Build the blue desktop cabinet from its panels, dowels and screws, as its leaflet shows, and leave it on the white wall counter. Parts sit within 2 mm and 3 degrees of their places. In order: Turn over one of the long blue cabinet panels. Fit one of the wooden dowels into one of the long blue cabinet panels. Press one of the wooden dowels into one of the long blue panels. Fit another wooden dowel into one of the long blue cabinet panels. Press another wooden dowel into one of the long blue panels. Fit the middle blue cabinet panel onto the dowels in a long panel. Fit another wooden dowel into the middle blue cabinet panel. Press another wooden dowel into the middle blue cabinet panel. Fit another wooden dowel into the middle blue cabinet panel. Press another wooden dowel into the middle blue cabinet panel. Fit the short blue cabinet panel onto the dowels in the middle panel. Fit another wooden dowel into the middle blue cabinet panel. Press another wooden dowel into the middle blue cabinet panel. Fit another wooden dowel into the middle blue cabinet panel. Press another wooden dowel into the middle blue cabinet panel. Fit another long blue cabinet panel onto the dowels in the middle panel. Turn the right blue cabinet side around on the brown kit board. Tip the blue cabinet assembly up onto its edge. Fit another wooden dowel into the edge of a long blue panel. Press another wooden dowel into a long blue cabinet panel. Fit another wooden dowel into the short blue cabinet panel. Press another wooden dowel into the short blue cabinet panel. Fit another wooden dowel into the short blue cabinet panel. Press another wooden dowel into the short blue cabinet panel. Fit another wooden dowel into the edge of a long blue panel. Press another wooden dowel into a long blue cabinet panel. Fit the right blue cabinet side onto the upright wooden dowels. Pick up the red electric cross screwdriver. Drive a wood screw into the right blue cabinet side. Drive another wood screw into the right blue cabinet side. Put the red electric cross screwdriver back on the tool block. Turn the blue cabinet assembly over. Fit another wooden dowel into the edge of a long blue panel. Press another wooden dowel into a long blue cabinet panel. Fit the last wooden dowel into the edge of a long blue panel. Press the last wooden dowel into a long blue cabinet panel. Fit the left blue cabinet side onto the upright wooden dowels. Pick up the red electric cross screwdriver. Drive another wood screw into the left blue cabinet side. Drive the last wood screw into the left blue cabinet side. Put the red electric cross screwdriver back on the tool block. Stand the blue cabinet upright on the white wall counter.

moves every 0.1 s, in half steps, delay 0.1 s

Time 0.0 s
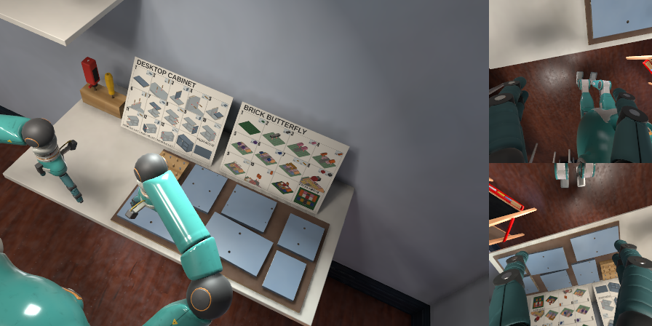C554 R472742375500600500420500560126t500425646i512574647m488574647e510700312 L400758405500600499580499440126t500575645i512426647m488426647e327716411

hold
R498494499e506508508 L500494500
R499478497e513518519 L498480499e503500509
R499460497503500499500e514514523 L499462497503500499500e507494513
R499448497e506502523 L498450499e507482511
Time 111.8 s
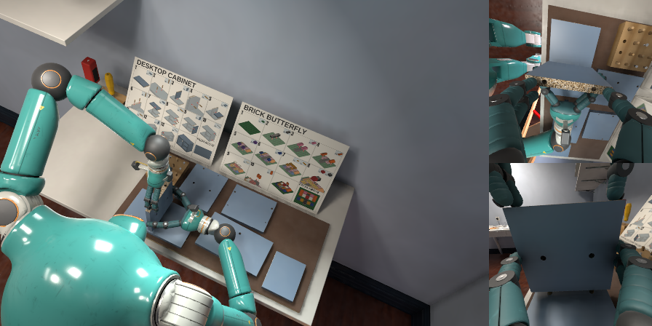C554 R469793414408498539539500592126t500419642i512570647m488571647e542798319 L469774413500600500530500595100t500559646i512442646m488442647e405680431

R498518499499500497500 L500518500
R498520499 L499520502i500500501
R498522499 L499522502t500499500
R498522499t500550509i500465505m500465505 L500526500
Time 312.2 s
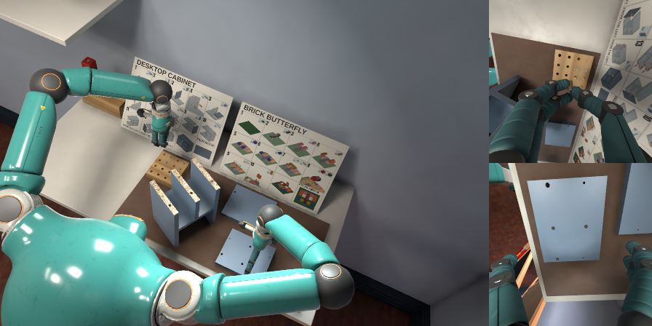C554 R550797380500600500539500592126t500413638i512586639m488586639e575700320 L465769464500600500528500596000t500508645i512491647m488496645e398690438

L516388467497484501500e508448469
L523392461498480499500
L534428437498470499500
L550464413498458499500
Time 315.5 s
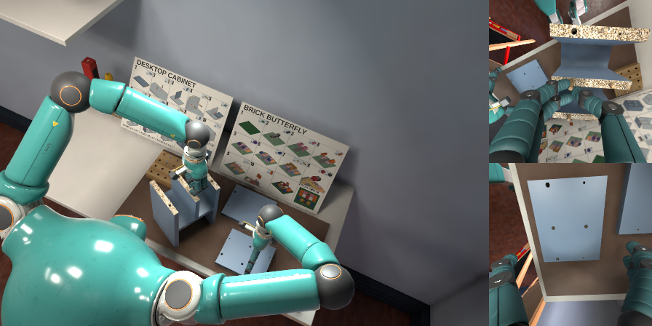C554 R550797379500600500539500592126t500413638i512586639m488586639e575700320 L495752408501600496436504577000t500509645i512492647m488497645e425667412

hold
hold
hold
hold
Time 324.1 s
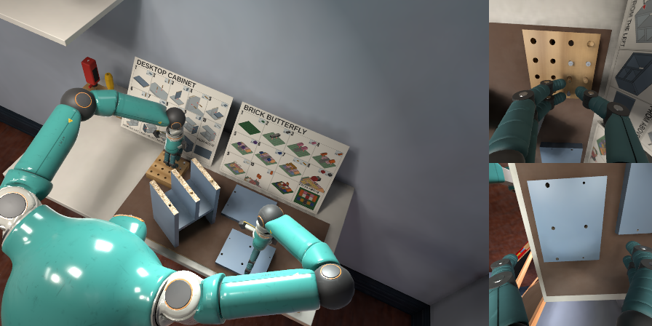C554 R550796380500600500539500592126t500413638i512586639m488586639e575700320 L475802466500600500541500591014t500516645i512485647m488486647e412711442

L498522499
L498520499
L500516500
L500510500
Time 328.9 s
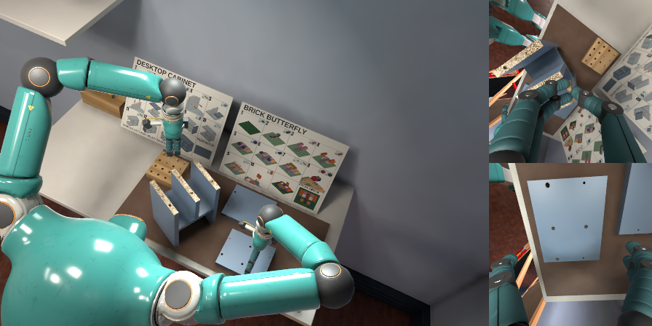C554 R551796380500600500540500592126t500413638i512586639m488586639e575699320 L479739426502600498479502598000t500509645i512491647m488496645e405667421

L513506385496446501500
L512496393498450499500i500506498m500501500
L509502404498456499500t500496499
L505512428496466499500
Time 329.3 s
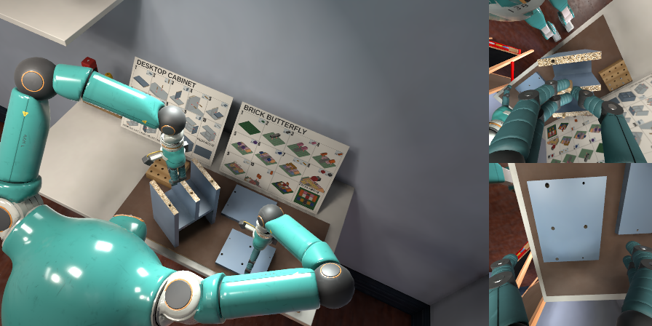C554 R550796380500600500539500592126t500413638i512586639m488586639e575699320 L481740406502600497448503585000t500509645i512491647m488496646e408660413

L505518456496478499500t500497499i500505498m500499500
L504520480497490501500t500498499
L502518494
L501512498
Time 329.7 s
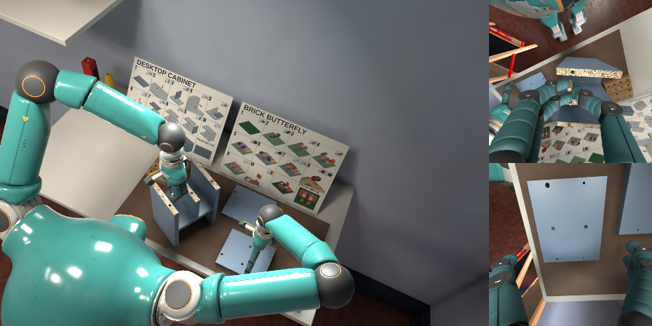C554 R550797380500600500539500592126t500413638i512586639m488586639e575700320 L482744397502600496437504577000t500509646i512491647m488496646e411657407

L500506500
hold
hold
hold
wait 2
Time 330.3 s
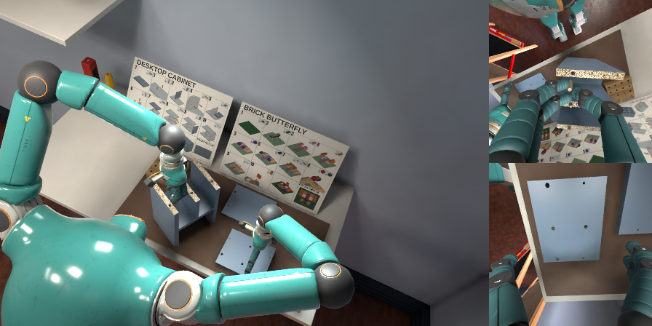C554 R550797380500600500539500592126t500413638i512586639m488586639e575700320 L482745397503600496437505577000t500509646i512491647m488496646e412658408

L496508499503498499500
L492518498505498497500
L490526497507500498500
L490530497508500500500
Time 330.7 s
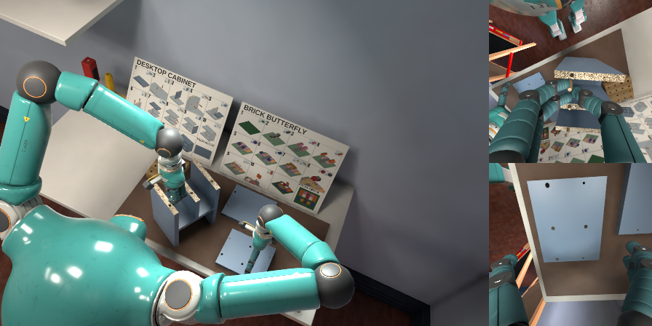C554 R550797380500600500539500592126t500413638i512586639m488586639e575700320 L481748397504600498436504577000t500509646i512491647m488496646e412657407

L494522498
L499510497
L500506500
L500506500
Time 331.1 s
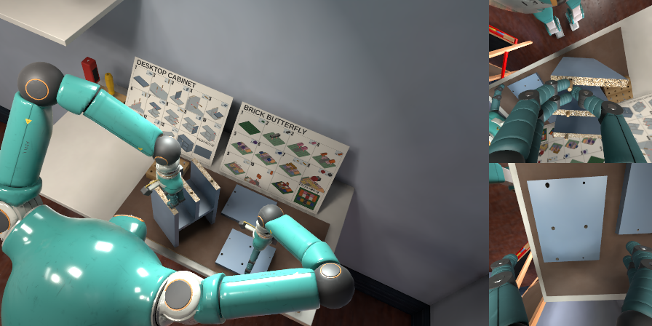C554 R550797380500600500539500592126t500413638i512586639m488586639e575700320 L480751396503600501436501577000t500509646i512491647m488496646e413657405

L500508500
L500506500
L499506502
L499504502t500497499m500501500
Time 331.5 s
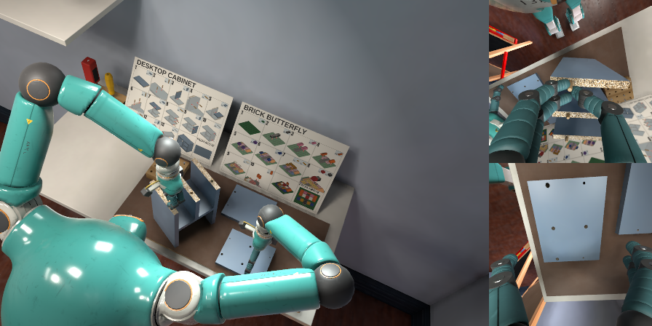C554 R550797379500600500539500592126t500413638i512586639m488586639e575700320 L480752396503600501436501577000t500509646i512491647m488496646e414657405

Lt500496498i500505498
Lt500495498i500506498m500502499
hold
Lt500495498i500507497m500502499
hold
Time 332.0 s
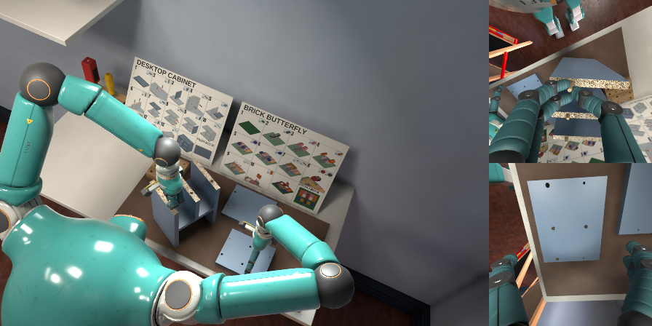C554 R550797380500600500539500592126t500413638i512586639m488586639e575700320 L480753396503600501436501577000t500508645i512491646m488497645e414657406

hold
L500498500
L500494500
Lt500496498i500506498
Lm500500501
L503500499m500501500
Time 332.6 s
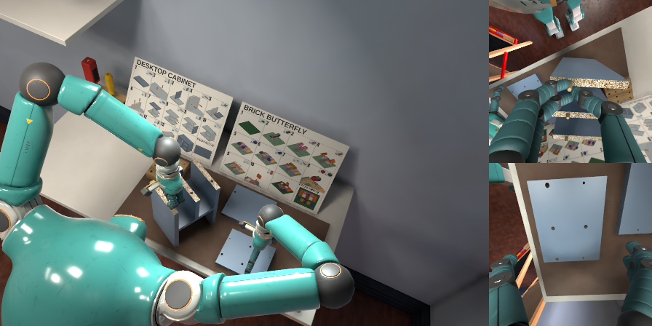C554 R550797380500600500539500592126t500413638i512586639m488586639e575700320 L480752396503600501436501577000t500508645i512491647m488497645e413657406

L503502499t500495498i500508497
L500504500i500507497m500501499
L500506500t500495498
L500506500500498500500
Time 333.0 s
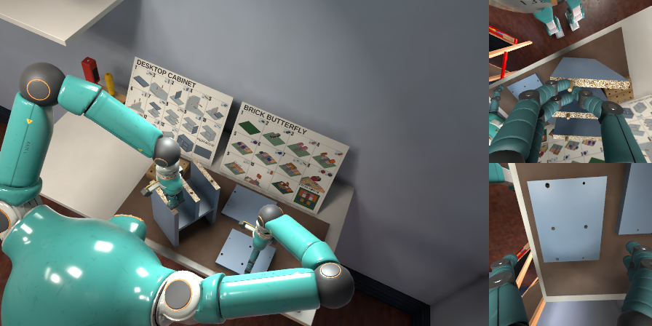C554 R550797380500600500539500592126t500413638i512586639m488586639e575700320 L480753396503600501436501577000t500508645i512492647m488497645e414657405

L500506500t500494498
L500506500500500500500
hold
hold
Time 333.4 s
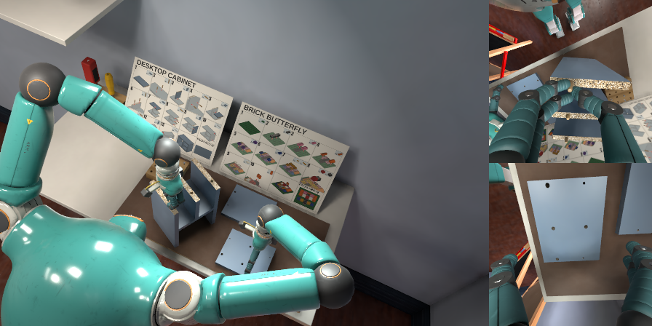C554 R550797380500600500539500592126t500413638i512586639m488586639e575700320 L480753396504600502436501577000t500508645i512492646m488497645e414657405

hold
L500500500
hold
hold
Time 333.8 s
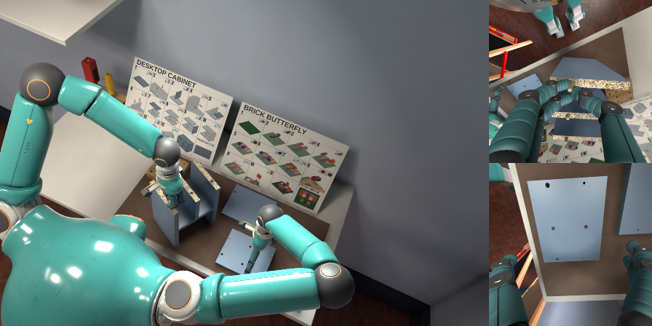C554 R550797380500600500539500592126t500413638i512586639m488586639e575700320 L480753396504600501436501577000t500508645i512492646m488497645e414657405

hold
L500500500
hold
hold
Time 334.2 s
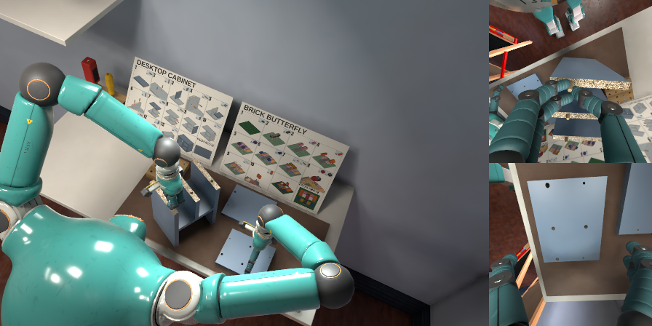C554 R550797380500600500539500592126t500413638i512586639m488586639e575700320 L480753396504600501436501577000t500508645i512492646m488497645e414657405

hold
Lt500495498i500506498
Lt500498499i500503499
Lt500501500i500499500m500499500
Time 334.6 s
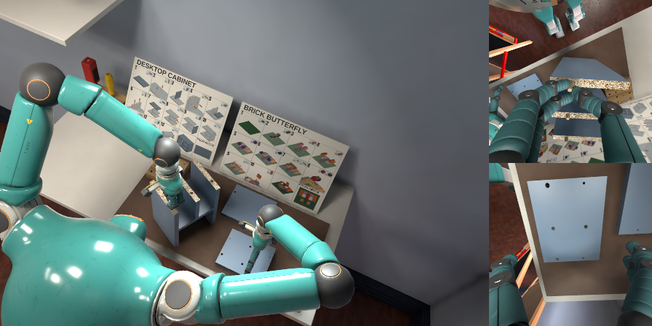C554 R550797380500600500539500592126t500413638i512586639m488586639e575700320 L480753396504600501436501577000t500508645i512491646m488497645e414657405

Lt500502500i500498500m500498500
Lt500503500i500497500m500496500
Lt500504500i500496500m500495500
Lt500505500i500495500m500492501
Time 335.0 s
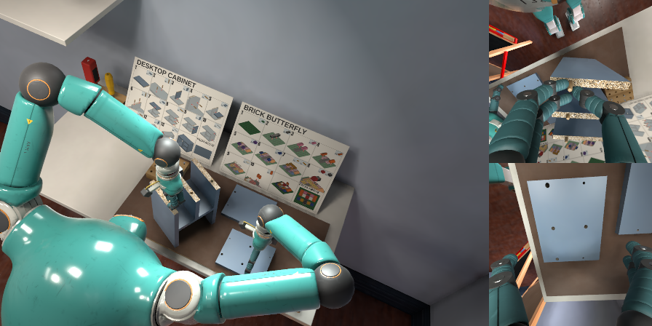C554 R550797380500600500539500592126t500413638i512586639m488586639e575700320 L480753396504600501436501577002t500511646i512489647m488495645e414657405

Li500497500m500493501
Lm500494501
hold
Lm500498501
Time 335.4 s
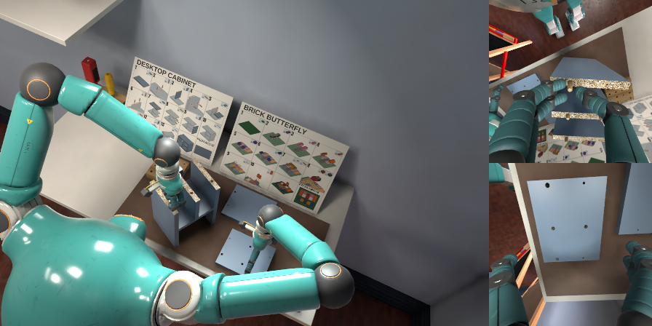C554 R550797380500600500539500592126t500413638i512586639m488586639e575700320 L480753396504600501436501577012t500515646i512485647m488487646e414657405

hold
L500498500
L500486500
L500470500
L500472500
L500484500
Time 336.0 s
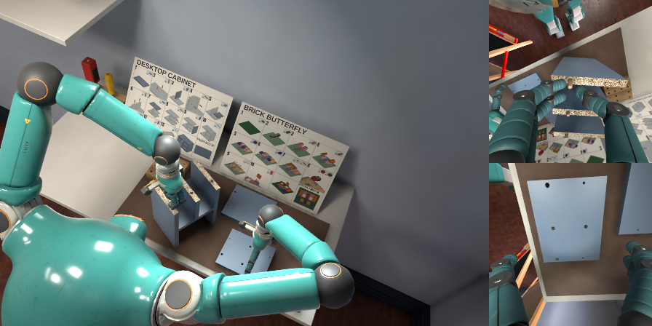C554 R550797380500600500539500592126t500413638i512586639m488586639e575700320 L480750396504600502436501577013t500515646i512485647m488486647e412656405

hold
hold
L503496490496500499500
L505494483492500500500
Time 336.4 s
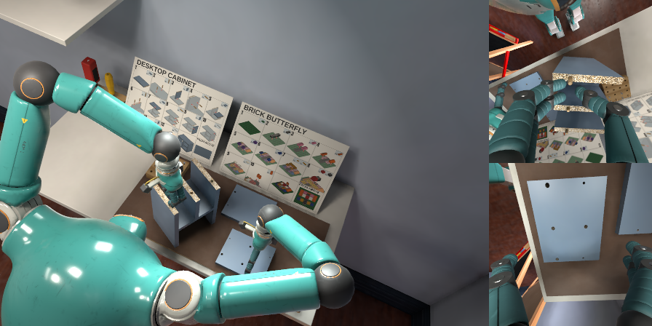C554 R550797380500600500539500592126t500413638i512586639m488586639e575700320 L480748396504600501436501577013t500515646i512485647m488486647e411656405

L505496483492500500500
L504498487
L504502493498500499500
L503504499
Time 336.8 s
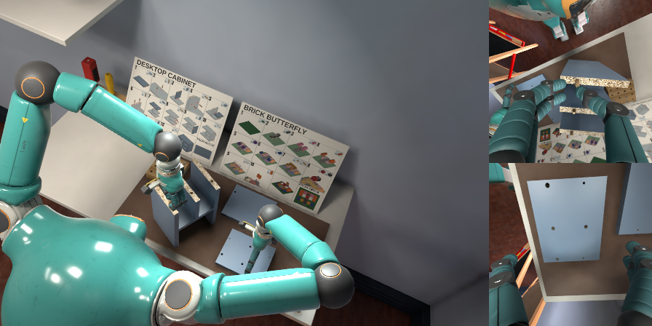C554 R550797380500600500539500592126t500413638i512586639m488586639e575700320 L481747393504600497436505576013t500515646i512485647m488486647e412656406

L500506500
L497506501
L499510502
L500512500
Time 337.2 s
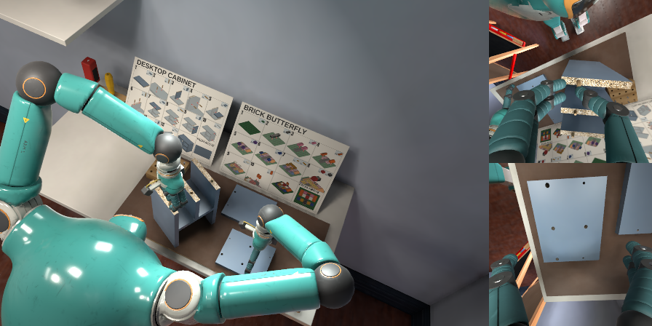C554 R550797380500600500539500592126t500413638i512586639m488586639e575700320 L481748393504600496436506576013t500515646i512485647m488486647e412657406

L500514500
L500516500
L500520500
L500520500
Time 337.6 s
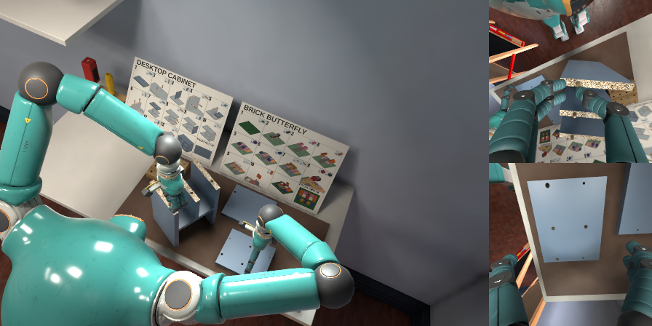C554 R550796380500600500539500592126t500413638i512586639m488586639e575699320 L481750393504600497436505576012t500515645i512485647m488486647e413657406

L500524500t500502501
L500528500
L501530498
L503532499t500505503
